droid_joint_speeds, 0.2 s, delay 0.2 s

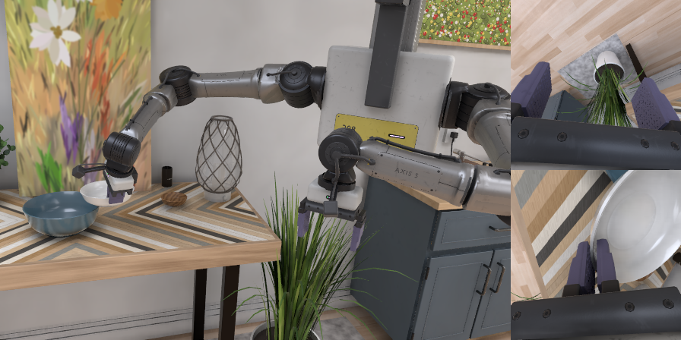R joints 38 84 -62 97 65 -85 48, 353 -625 896, -21 -35 -91, -46 -78 41, 7. L joints 75 18 -82 106 77 -97 86, 448 2 999, 0 0 -100, 0 -100 0, 94. Torso joints 372. Base. Camera 1214 171 1367, -87 -38 -31, -43 90 8

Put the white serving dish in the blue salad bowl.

[0.38, -0.31, -0.13, -0.96, -0.05, 0.09, -0.71, 1.00, 0.00, 0.00, 0.00, 0.00, 0.00, 0.00, 0.00, 0.00, -0.001, 0.000, 0.000, 0.00]
